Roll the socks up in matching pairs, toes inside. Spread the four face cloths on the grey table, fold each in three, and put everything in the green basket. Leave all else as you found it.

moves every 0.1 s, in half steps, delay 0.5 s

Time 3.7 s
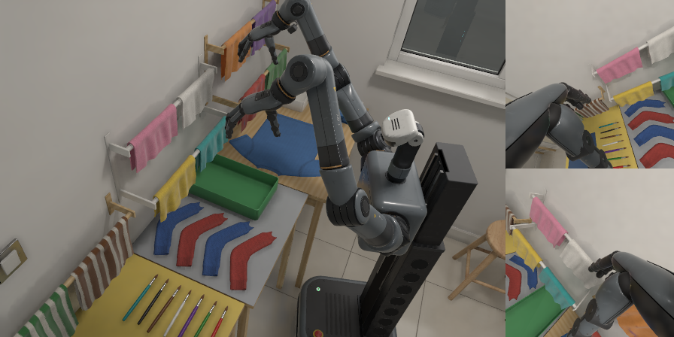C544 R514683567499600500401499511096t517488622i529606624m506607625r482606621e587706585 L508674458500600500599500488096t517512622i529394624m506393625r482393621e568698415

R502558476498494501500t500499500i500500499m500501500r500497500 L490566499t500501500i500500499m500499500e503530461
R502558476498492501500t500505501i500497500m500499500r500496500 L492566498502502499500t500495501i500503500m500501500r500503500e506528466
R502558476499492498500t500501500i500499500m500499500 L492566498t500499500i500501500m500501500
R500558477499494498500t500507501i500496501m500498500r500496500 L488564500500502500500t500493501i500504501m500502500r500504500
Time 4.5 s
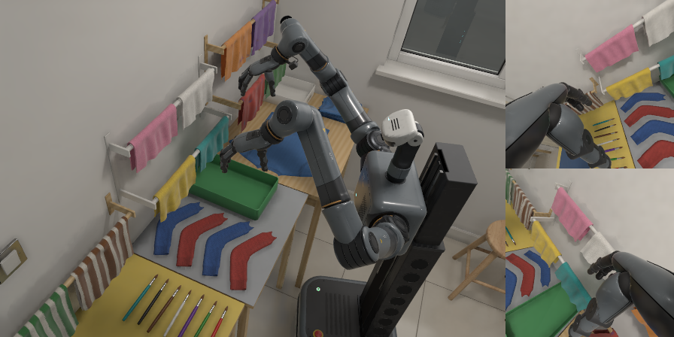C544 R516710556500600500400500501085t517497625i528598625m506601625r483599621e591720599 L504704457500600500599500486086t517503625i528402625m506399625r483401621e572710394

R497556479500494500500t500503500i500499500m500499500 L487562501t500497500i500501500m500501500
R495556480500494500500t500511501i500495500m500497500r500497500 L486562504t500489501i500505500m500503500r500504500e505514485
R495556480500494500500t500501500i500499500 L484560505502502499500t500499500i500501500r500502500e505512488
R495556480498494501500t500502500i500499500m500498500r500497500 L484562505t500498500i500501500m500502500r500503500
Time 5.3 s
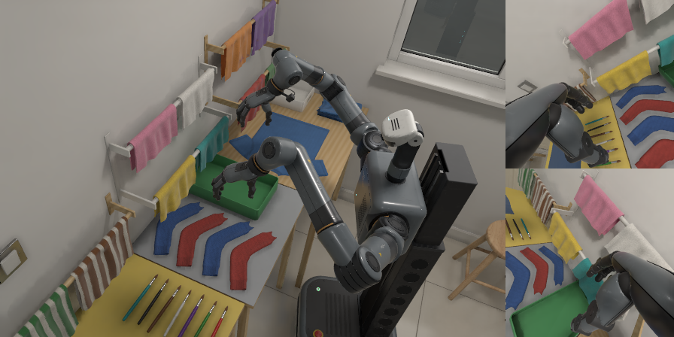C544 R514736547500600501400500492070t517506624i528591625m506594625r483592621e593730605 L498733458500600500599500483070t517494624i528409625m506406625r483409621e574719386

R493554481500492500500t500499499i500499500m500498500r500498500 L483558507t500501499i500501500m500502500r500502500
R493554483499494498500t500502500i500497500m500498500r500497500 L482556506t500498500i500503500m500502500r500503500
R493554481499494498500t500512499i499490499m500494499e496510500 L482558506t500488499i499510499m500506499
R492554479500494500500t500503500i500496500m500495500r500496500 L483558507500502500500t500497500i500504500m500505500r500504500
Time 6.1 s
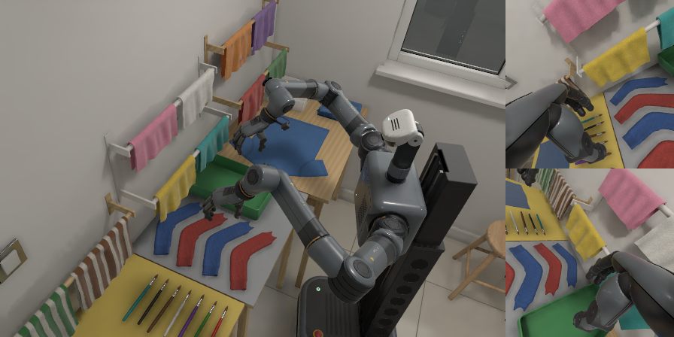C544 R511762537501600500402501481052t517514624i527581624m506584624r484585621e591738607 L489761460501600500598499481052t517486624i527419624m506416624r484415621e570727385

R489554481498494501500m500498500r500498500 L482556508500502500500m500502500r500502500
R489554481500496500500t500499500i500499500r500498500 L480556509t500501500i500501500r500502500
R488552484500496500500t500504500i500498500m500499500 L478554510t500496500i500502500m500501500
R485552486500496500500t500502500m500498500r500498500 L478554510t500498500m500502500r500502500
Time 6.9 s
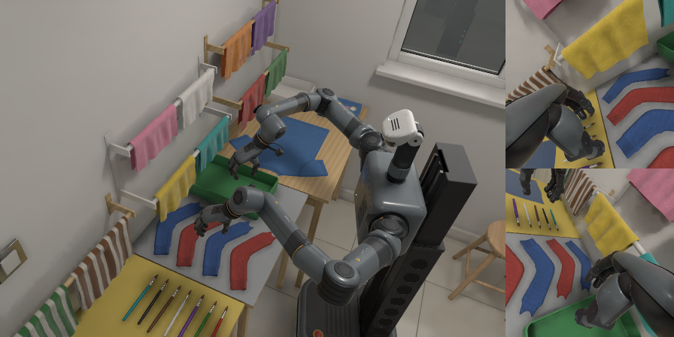C544 R506785529500600500404500473046t517516623i526578625m506579624r485579621e586746605 L481786464501600500598499479046t517484623i526422625m506421624r485421621e563735388

R473550490500496500500t500497500i500500501m500499500 L471550517501502502500t500503500i500499500m500501500
R472550491501496502500t500499500i500499500m500497500r500498500 L470550515t500501500i500501500m500503500r500502500
R469550490499496503500 L470550515
R467550491498496501500t500501500i500498499m500498500r500498500 L468548516m500502500r500502500
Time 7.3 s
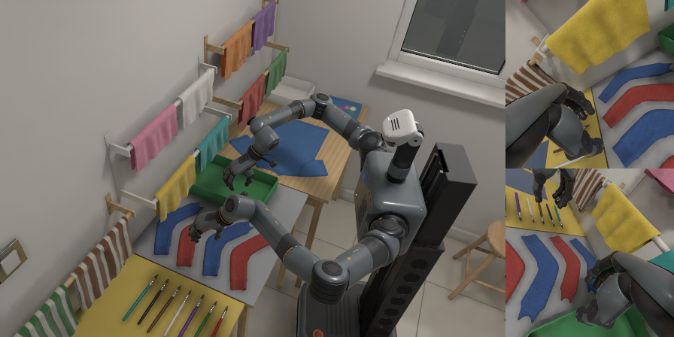C544 R501797526501600500404501470040t517520623i526576625m506577625r485577621e582751602 L475797466501600499598499478040t517480623i526425625m506423625r485423621e558739392

R468550493500496500500t500503500i500497500m500500499 L467548519t500497500i500502500
R466550494500496500500t500501500i500499500m500498500r500498500 L467548519500502500500t500499500m500502500r500502500
R466548494t500502500i500499500r500499500 L468546516t500497500r500501500
R468544493501496502500t500507499i500497499m500497500 L470544515t500493499i500504499m500503499
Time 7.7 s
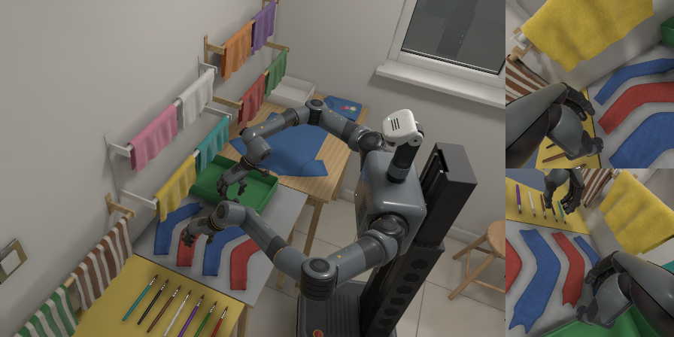C544 R494808524500600500405500468039t517519623i526575625m506575625r485575621e577757599 L468808470500600500597499477039t517481623i526426625m506425625r485425621e553745397

R481526495t500500501i500501500m500499500 L481526511501500502500t500500501i500500501m500501500
Rt500499500i500501500 Lt500502500i500499500m500499500
R503500501m500501500 L502498499
Rt500498500 Lt500502500m500499500
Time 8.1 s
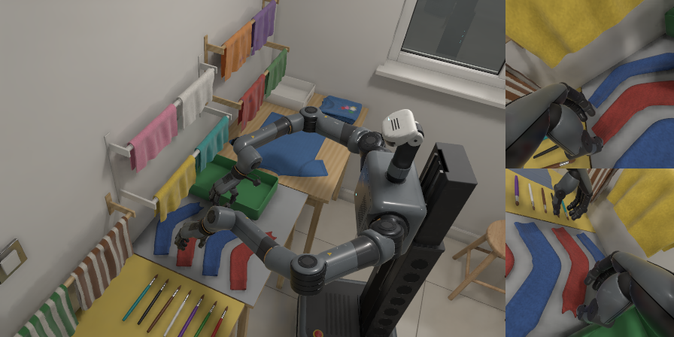C544 R487819522501600500406501465035t517521623i526573625m506573625r485573621e573763594 L460819474501600500597499476035t517479623i526427625m506427625r485427621e548752405

hold
hold
R495514496500498500500 L493516504500494500500t500498500i500501500m500501500r500501500e494502513
R492528491500494500500i500501500r500499500 L488530507500490500500t500493499i500503500m500502500r500502500
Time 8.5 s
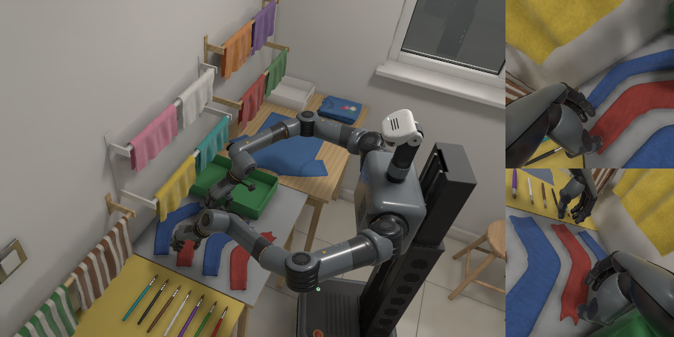C544 R485821522500600501407501464034t517522623i526573624m506572624r485573621e572765592 L459821475500600500597500476036t517479623i526427625m506427624r485427621e547754407

R491534489500492500500t500501500i500499500m500499500 L485534511500488500500t500498500i500501500m500501500
R491532492498492501500 L488532507500488500500t500493499i500503500m500502500r500502500
R496528493498492501500t500504500 L491526505500488500500t500501500i500501500m500502500
R498524497500494500500t500501500 L496522505501490502500t500496500i500502500r500501500
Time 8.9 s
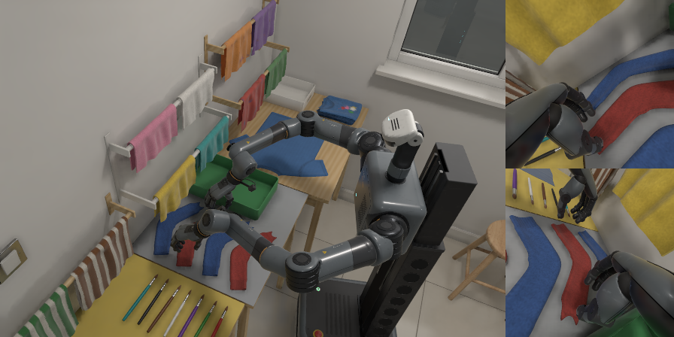C544 R485823521500600501407501463036t517520624i526573624m506573624r485573621e571765592 L458823475500600500598500479035t517479624i526427624m506427624r485427621e546754408

R499520498500496500500 L498520501499494503500t500503501
R500518500 L500520500
R500516500t500499500 L500516500500498500500
R500514500 L500514500t500501500i500499500
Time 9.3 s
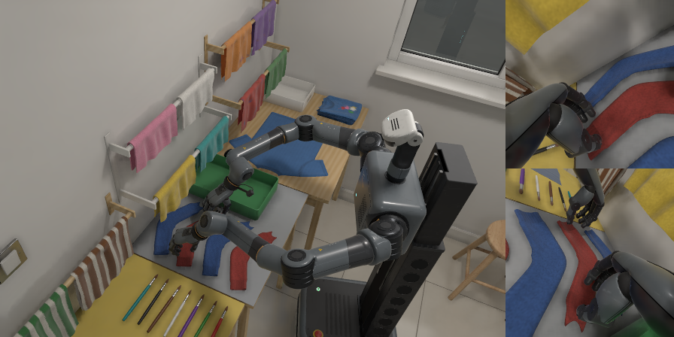C544 R483830520500600500410500457033t517522624i526572624m506572624r485572621e570769589 L455830477501600500599499488028t517474623i526430624m506429624r485429621e545758413

R501510502 L500510500
R503508501 L500508500
R502504499
hold
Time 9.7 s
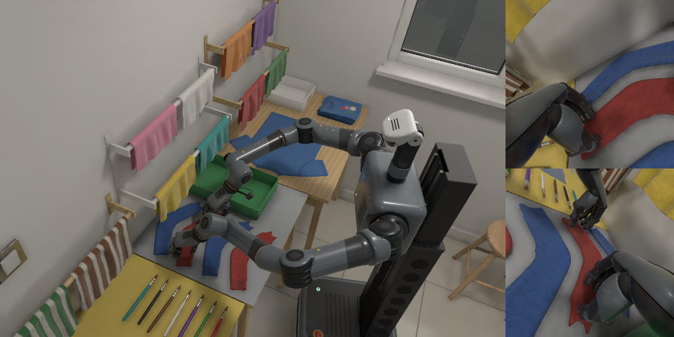C544 R483833519500600500410500456033t517522624i526572624m506572624r485572621e570771588 L455834477500600500599500490029t517476624i526431624m506430624r485430621e544761415

hold
R500500500 L500500500
hold
hold
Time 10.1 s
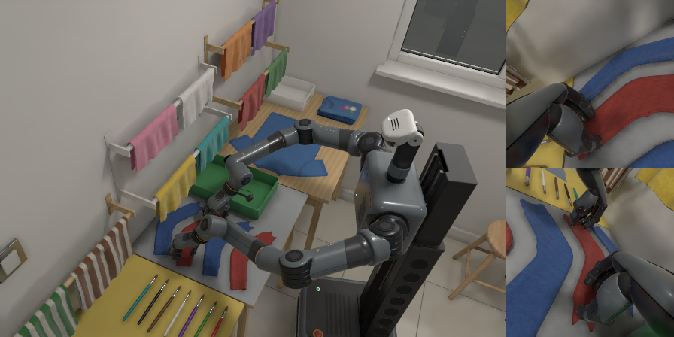C544 R483835519500600500410500456034t517522624i526572624m506572624r485572621e570772588 L455835477500600500599500490030t517476624i526430624m506430624r485430621e544762415

R500502500 L500502500
R500506500 L500506500
R500506500 L500506500
R500504500 L500504500
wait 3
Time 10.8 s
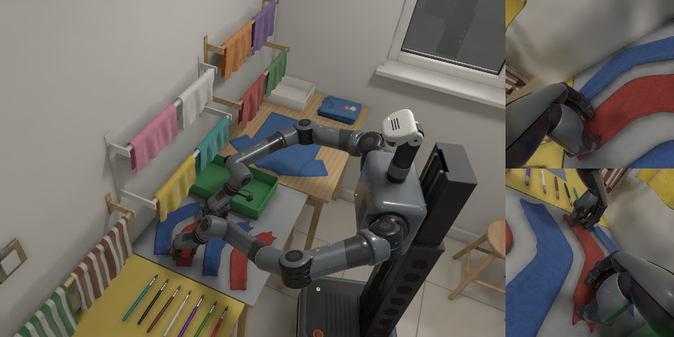C544 R483836520500600500410500456034t517522624i526572624m506572624r485572621e570772588 L455836477500600500599500490030t517476624i526430624m506430624r485430621e544763415

R500504500i500500501 L500502500
L500504500
R500506500 L500504500
R500508500 L500504500
Rm500501501
L500504500
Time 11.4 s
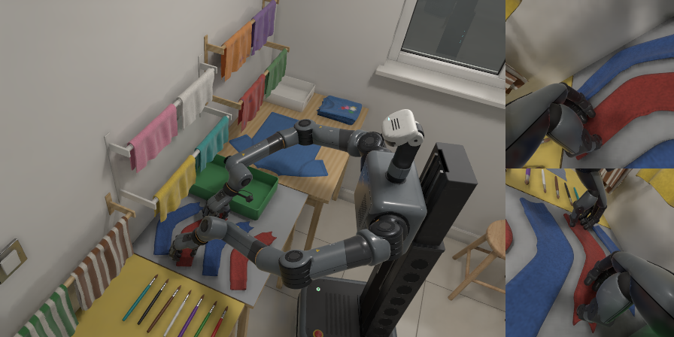C544 R483836519500600500410500456033t517522624i526572624m506572624r485572621e570773588 L455837477500600500599500490030t517476624i526430624m506430624r485430621e544763415

Ri500502500 Li500501500
hold
Rt500502500i500499500m500498500r500498500 Lt500499500i500502500m500502500r500502500
Rt500505499i500496499r501493500 Lt500496499i500501500m500501500r500505500
Rt501510498i499494499m500497499 Lt501489498i500504499m500503499
Rt501513497i499492498m500496499r501494500 Lt502483496i499508498m500504499r500504500
Rt501512497i499493498 Lt502484496i499509498m500504499
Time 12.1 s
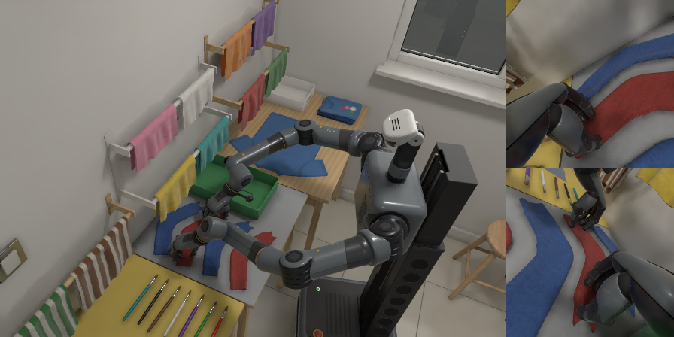C544 R483836519499600500410499456032t517522624i526571625m506571625r485571621e570773588 L455837477500600500599500490029t517476624i526431624m506431624r485430621e544764415

R503506501t501514496i499491498m500495499r500498500 Lt501484495i499509498m500505499r500502500
Rt501513496i499491498m500495499r500498500 Lt501488496i499508498m500505499r500503500
Rt501512496i499491498m500495499r500498500 Lt500493498r500504500
Rt501511496i499492498m500495499r500497500 Lt501494498i500506499m500504500r500504500
Rt501510497i499492498m500496500r500496500 Lr500503500
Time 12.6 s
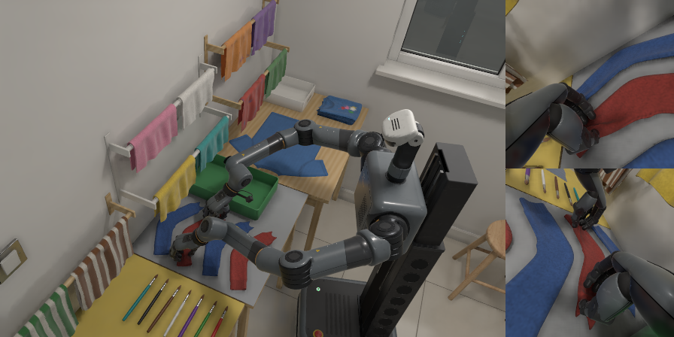C544 R483837519500600500410500456015t518534621i525564623m506567623r486565621e570773588 L455837477500600500599500490009t518462620i525437623m506434623r486435621e544764415

Rt502511496i499490497m500495500r500496500 Lt501491497i499508498m500505499r500503500
Rr500496500 Li499508498
Rt502512495i499488496m500496499r500496500 Lt501487495i499510497m500505499r500502500
Rm500496499 Lt501486494i499512496m500505499r500502500
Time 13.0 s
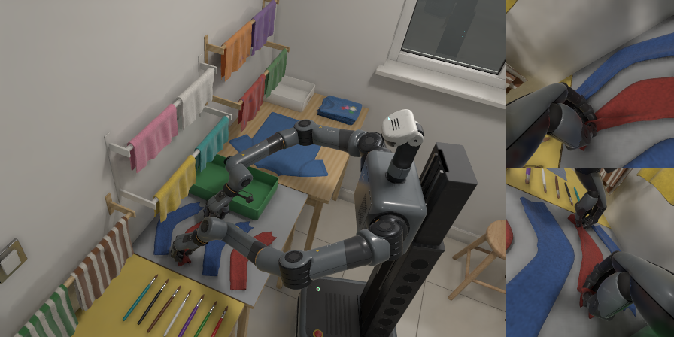C544 R483837519500600500410500456000t518544618i525558622m506561622r486562621e570773588 L455838477500600500599500490000t518456619i525440623m506439623r486439621e544764415

Rt503515494i499486496m500495499 Lt502483492i499514495m500507498r500502500
Rt503518492i499484494m500494498r500498500 Lt502481490i499515494m500507497r500502500
Rt503519491i499483494r500498500 Lt502480490i499516494m500507497r500502500
Rt504521490i499482493m500493497r500497500 Lt502479490m500507497
Li499517493
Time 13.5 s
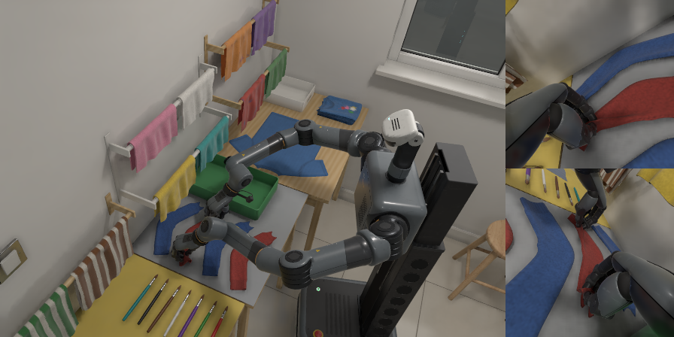C544 R483837519500600500410500456000t517544619i525558623m506558623r487556621e570773588 L455837477500600500599500490000t518456620i525440624m506441623r486442621e544764415

Lt503479489m500508497r500501500
Rt504522489i498481492m500492497r500498500 Lt503478489i499518493r500501500
hold
Lr500501500
Rm500491497
Rt504523489r500499500 Lm500509496r500501500
Rm500491496
Ri498480492 Li498519492
Rt504524488i498480491r500499499
R501500502r500498499 L500496500
R501492502i498479491m500490496 L500488500
R502486499r500499500 L500482500
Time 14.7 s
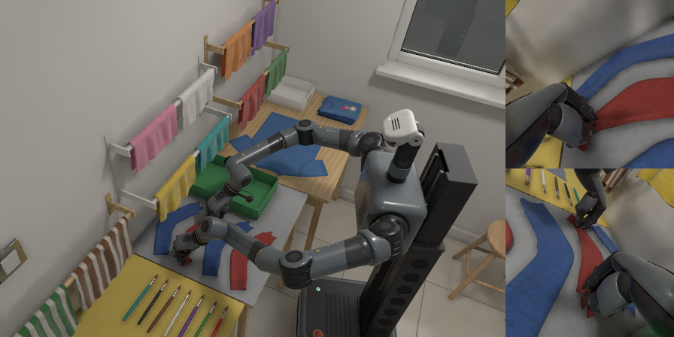C544 R483836519500600500410499456000t517544621i524557625m506556624r487552621e570773588 L455837477500600500599500490000t518455620i525440624m506443624r487446621e544764415

R503480498 L503478498
R505478497t504525487m500490495r500499500 L506478499
R505478497 L505480497e500482493
R510480497t504526487i498479490 L509480495
R515478494 L515478494
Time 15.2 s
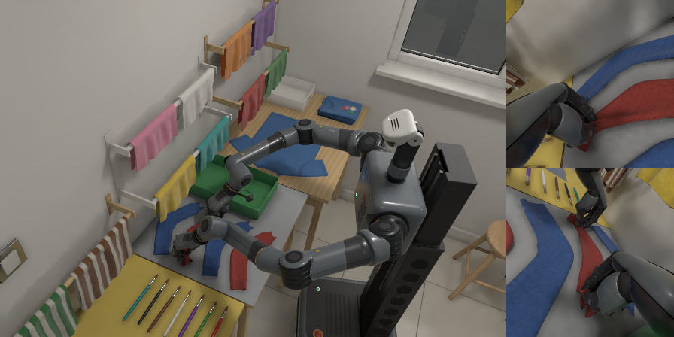C544 R483835519500600500410500456000t517544621i524556625m506556625r487550621e570772588 L455835477500600500599500490000t518455620i525440624m506443624r487446621e544762415

R524474489 L525474490
R531472486 L531472486
R537474483 L537472483
R538474482m500489495 L540476481
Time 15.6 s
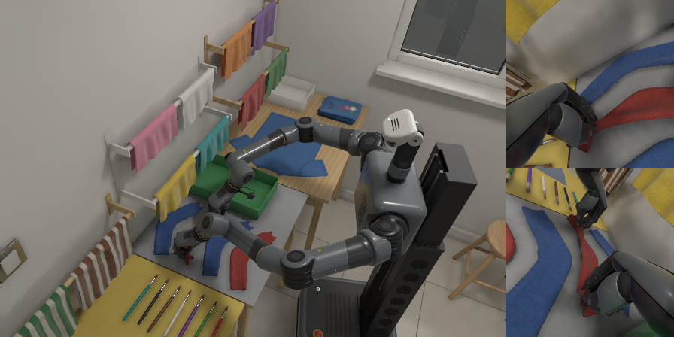C544 R485830519500600500410500456000t517544621i524556625m506556625r487549621e571770589 L457830476500600500599500490000t518455620i525440624m506443624r487446621e545759412

R542478480 L542478480
R544480479 L544482479
R544486479r500499500 L544486479e523480464
R540490481 L542490480
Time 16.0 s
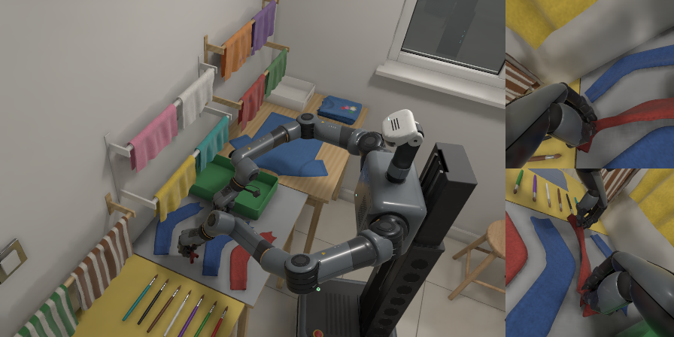C544 R492824515500600500410500456000t517544621i524556625m506556625r487549621e572766592 L464824473499600500600501490000t518455620i525440624m506443624r487446621e548755405

R538496482 L539496484
R538500482 L537502483
R538502482 L537502483
R539502484 L538502482
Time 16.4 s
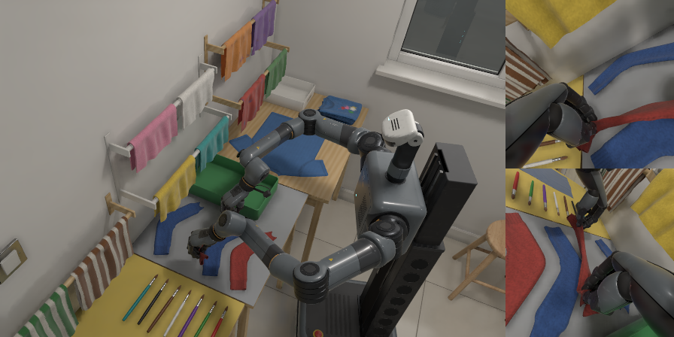C544 R501820512500600500410500456000t517544621i524556625m506556625r487549621e574763595 L473821469500600500600500490000t518455620i525440624m506443624r487446621e553752397

R539504484 L538504482
R540506481 L538504482
R540508481 L538508482
R540510481 L538510482
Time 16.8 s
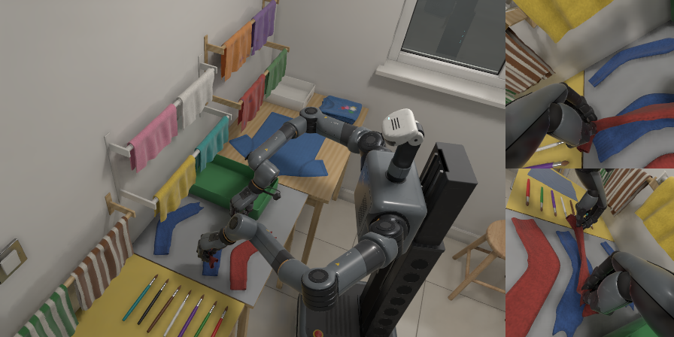C544 R509820508500600500410500456000t517544621i524556625m506556625r487548621e575762596 L481820465500600500600500490000t518455620i525440624m506443624r487446621e558750390

R540512481 L541512483e523490480
R540514481 L543514482
R540516481 L540518481
R538518482 L538520482
